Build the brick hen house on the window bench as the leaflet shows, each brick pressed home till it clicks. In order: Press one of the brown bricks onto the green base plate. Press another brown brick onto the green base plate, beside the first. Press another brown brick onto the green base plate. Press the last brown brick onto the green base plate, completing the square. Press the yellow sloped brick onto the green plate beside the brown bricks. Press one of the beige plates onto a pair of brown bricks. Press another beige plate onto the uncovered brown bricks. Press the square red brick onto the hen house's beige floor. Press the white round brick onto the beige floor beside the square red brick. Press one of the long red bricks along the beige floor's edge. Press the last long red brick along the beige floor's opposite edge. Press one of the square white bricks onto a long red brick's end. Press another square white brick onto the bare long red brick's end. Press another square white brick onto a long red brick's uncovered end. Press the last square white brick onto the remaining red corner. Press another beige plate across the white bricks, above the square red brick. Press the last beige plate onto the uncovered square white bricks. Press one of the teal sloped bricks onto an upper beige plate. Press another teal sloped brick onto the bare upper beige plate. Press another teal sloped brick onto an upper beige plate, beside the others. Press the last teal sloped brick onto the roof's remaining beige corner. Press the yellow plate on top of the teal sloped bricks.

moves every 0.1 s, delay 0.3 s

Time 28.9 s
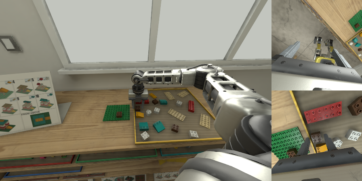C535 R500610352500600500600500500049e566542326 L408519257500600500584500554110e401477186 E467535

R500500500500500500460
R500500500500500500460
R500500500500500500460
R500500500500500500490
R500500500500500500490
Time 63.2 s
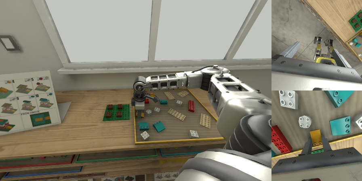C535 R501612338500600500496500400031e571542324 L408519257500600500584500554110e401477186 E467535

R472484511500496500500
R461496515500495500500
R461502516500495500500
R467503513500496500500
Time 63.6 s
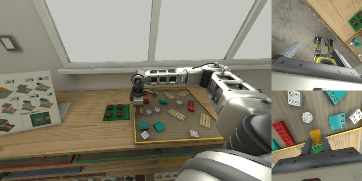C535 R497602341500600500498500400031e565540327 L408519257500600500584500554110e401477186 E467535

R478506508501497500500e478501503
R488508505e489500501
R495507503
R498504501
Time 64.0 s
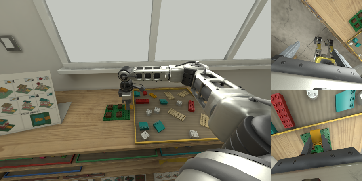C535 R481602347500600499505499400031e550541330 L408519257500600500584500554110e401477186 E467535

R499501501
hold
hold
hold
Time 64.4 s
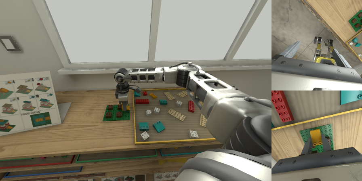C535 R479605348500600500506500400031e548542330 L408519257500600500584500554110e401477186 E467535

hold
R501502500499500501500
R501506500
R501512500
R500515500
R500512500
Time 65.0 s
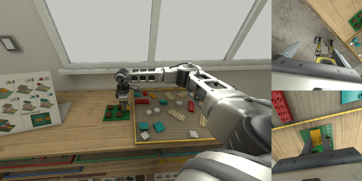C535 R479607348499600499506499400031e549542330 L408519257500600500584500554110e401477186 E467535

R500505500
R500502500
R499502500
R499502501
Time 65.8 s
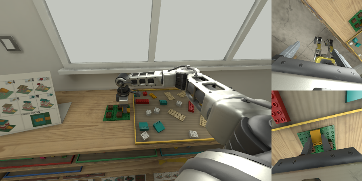C535 R479612348500600499506499400031e548544330 L408519257500600500584500554110e401477186 E467535

R499501497
R501502497
R503502499
R503502501
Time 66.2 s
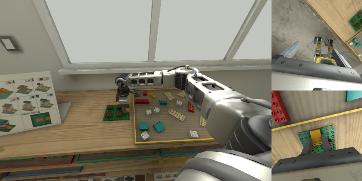C535 R479612348500600499506499400031e547545330 L408519257500600500584500554110e401477186 E467535

R501503502
R500506502
R500509501
R500513500
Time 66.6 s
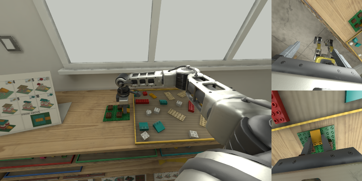C535 R479612348499600499506499400031e548545330 L408519257500600500584500554110e401477186 E467535

R500516500
R500514500
hold
hold
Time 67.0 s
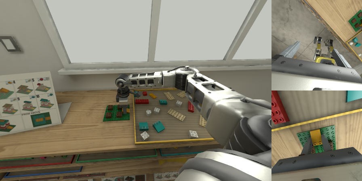C535 R479613348499600500506500400031e547545330 L408519257500600500584500554110e401477187 E467535

R500508500
R500502500
R500499500
R500497500
R500496500
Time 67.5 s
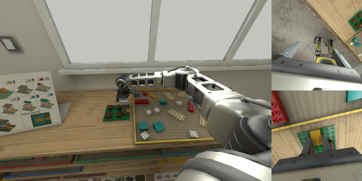C535 R479613348499600500506500400031e548545330 L408519257500600500584500554110e401477186 E467535

hold
hold
hold
R500501500
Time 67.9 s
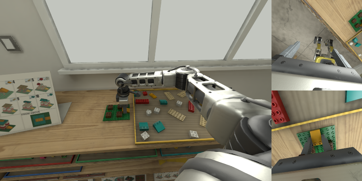C535 R479612348500600499506499400031e548545330 L408519257500600500584500554110e401477186 E467535

R500503500500500500514
R500503500500500500512
hold
hold
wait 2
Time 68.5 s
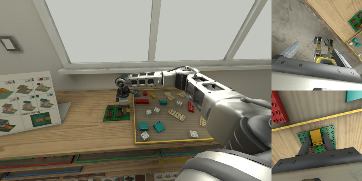C535 R479613348500600499506499400043e548545330 L408519257500600500584500554110e401477186 E467535

R500492500
R502484500
R509478499500499500500
R519477498500497500540
R532483497500493500540
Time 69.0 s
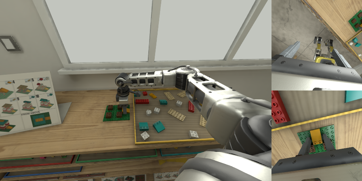C535 R479609348500600499506499400043e548544330 L408519257500600500584500554110e401477186 E467535

R543492495500490500540
R549497495500487500535
R550498495500486500500
R550499494500485499500
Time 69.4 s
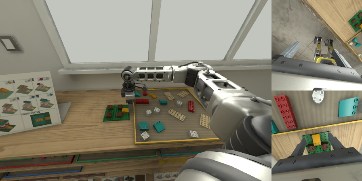C535 R492602346499600500515500401084e562540327 L408519257500600500584500554110e401477186 E467535

R550499494500484499500
R551499494499484499500
R551499495499484500500
R550500495500484500500
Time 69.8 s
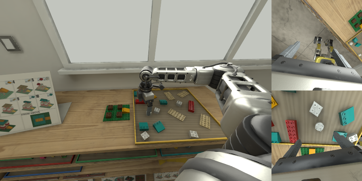C535 R514601344500600500537500407110e582539318 L408519257500600500584500554110e401477186 E467535

R550500494500484499500
R549499494500486499500
R547500495500487500500
R541502495500489500500
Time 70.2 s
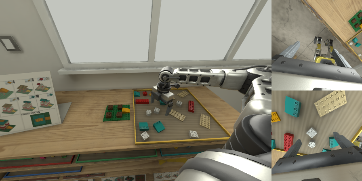C535 R536601341500600500559500419110e598537304 L408519257500600500584500554110e401477186 E467535

R533504496500492499500
R523506498500495499500
R515508499500497500500
R507506499
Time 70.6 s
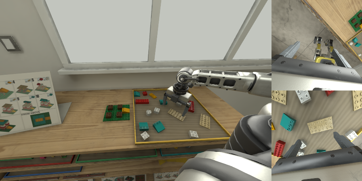C535 R554602339500600500571500430110e607534291 L408519257500600500584500554110e401477186 E467535

Re501503500
hold
hold
hold
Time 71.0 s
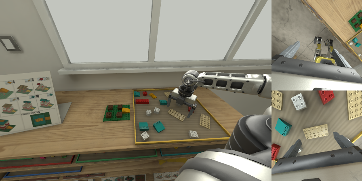C535 R558604338500600500573500432110e608534288 L408519257500600500584500554110e401477186 E467535

R500508500
R499516500500501500500
R499519501
R500518501
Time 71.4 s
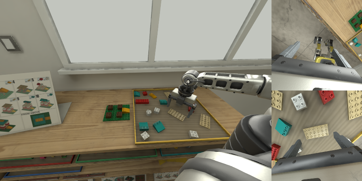C535 R558605338500600500573500432110e608534288 L408519257500600500584500554110e401477186 E467535

R500514500
R500509500
R500505500
hold
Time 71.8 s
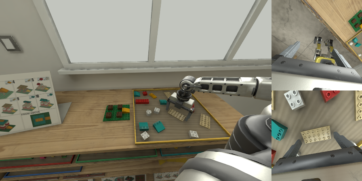C535 R558612339500600500572500431110e607534290 L408519257500600500584500554110e401477186 E467535

hold
R500500500500500500460
R500500500500500500460
R500500500500500500460
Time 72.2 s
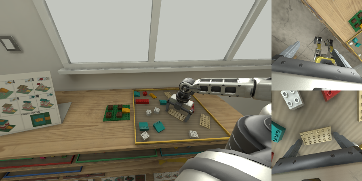C535 R558614339500600500572500431110e606535291 L408519257500600500584500554110e401477186 E467535

R500500500500500500490
R500499500500500500490
R500499500500500500490
R500500500
hold
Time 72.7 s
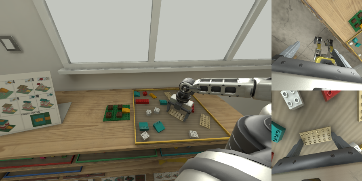C535 R558614339500600500572500431095e606535291 L408519257500600500584500554110e401477186 E467535

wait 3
R500491500
R497481500
R487476501500502500500
R474477502499504500500
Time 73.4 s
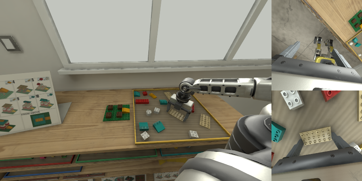C535 R558612339500600500572500431095e607534290 L408519257500600500584500554110e401477186 E467535

R459485503499506500500
R449494503500508500500
R444499503500510500500
R444500504500512500500e465505540
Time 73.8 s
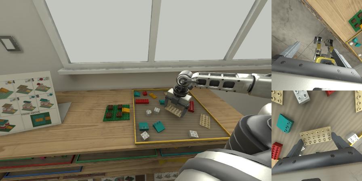C535 R547603339500600499568500427095e603535296 L408519257500600500584500554110e401477186 E467535

R444500504500513500500e462501537
R445499504501513500500
R445499504501513500500
R444499504500513501500
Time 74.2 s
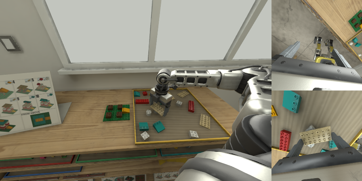C535 R523603341500600499555499416095e588538313 L408519257500600500584500554110e401477186 E467535

R444500503500514501500
R444500503500514501500
R444500504500513501500
R444500504500512500500
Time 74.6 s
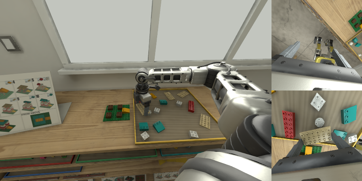C535 R498603343500600499537499407095e568539325 L408519257500600500584500554110e401477186 E467535

R445499503501511500500
R446499503501510501500
R452501504501509501500
R460503503500507500500
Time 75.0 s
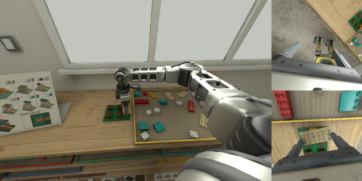C535 R474603345501600499519499402095e544541330 L408519257500600500584500554110e401477186 E467535

R473505502500505500500
R485507502501503501500
R494506502
R497503501
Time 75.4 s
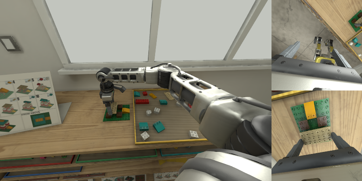C535 R456604346501600499507499400095e526543329 L408519257500600500584500554110e401477186 E467535

hold
hold
hold
hold
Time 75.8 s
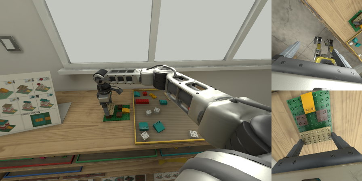C535 R454606346500600500506500400095e524543328 L408519257500600500584500554110e401477186 E467535

hold
R500504501
R500507501
R500507500
R500505500
R499503501
hold
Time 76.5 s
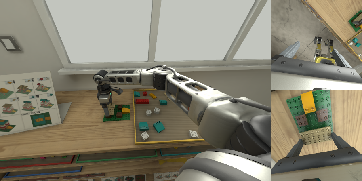C535 R454608346500600500507500400095e524544328 L408519257500600500584500554110e401477186 E467535

R499501500
R499501498
R501502498
R503502499
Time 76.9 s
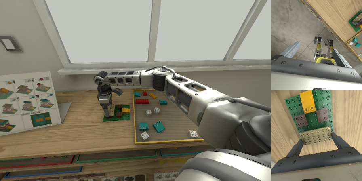C535 R454608347500600500507500400095e523545328 L408519257500600500584500554110e401477186 E467535

R503502501
R501502503
R499502502
R498503501
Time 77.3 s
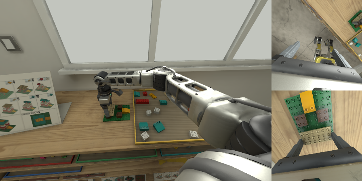C535 R455608346499600500507500400095e524545328 L408519257500600500584500554110e401477186 E467535

R499506500
R500511499
R501515499
R501518499
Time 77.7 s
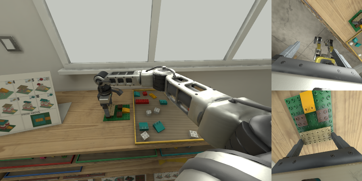C535 R454608347500600500507500400095e523545328 L408519257500600500584500554110e401477186 E467535

R501518499499500499500
hold
hold
R501509499
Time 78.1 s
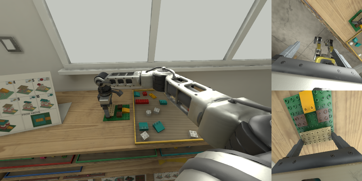C535 R454610347499600501506501400095e523546329 L408519257500600500584500554110e401477187 E467535

R501503499
R501499499
R501497499
R500496499
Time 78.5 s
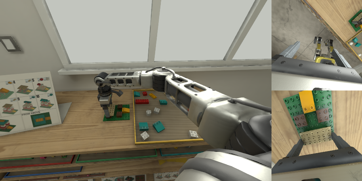C535 R454609347499600501506501400095e524545328 L408519257500600500584500554110e401477186 E467535

hold
hold
hold
R500502500
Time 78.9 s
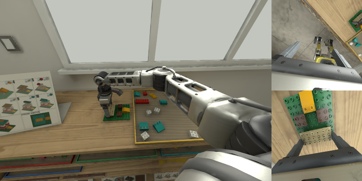C535 R454608346500600500507500400095e524545328 L408519257500600500584500554110e401477186 E467535

R500503500500500500514
R500502500500500500512
hold
hold
hold
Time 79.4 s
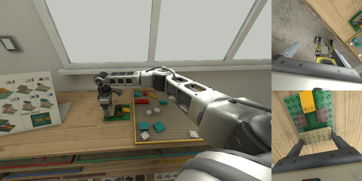C535 R454609346500600500507500400109e524545328 L408519257500600500584500554110e401477186 E467535

hold
R501491500
R503482501500501500500
R512477504500506499500
R525478508500513499495
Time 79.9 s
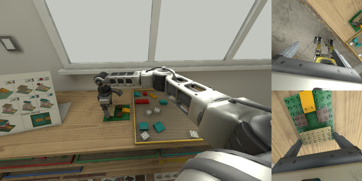C535 R455608346500600500507500400107e524544328 L408519257500600500584500554110e401477186 E467535

R537485512500522499500e532489506
R544495514499528498500
R544499514499531498500
R542500513499532498500
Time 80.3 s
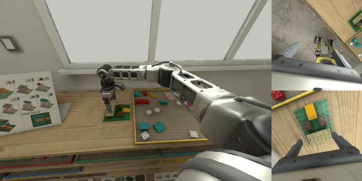C535 R464599350501600500487500401102e533540330 L408519257500600500584500554110e401477186 E467535

R540501512499532498500
R538501511498531498500
R536501511498531498500
R534501511498531498500
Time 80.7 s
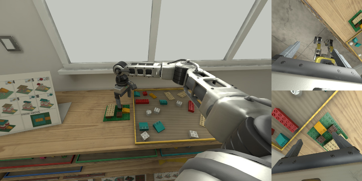C535 R483599355503600498443500418102e548539330 L408519257500600500584500554110e401477186 E467535

R533500510498532499500
R533500510499532499500
R532501510498531499500
R531501510498531499500
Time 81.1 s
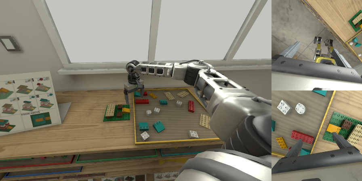C535 R498599360503600493411499454102e559539328 L408519257500600500584500554110e401477186 E467535

R531500510498531499500
R531500509498532500500
R530501509498532500500
R529501510498531500500e517497492
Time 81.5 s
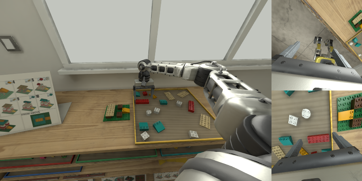C535 R512599364500599490400500500102e569539325 L408519257500600500584500554110e401477186 E467535

R529500510498531501500e518495491
R530500511499531501500
R530500510499531501500
R529500510498532501500
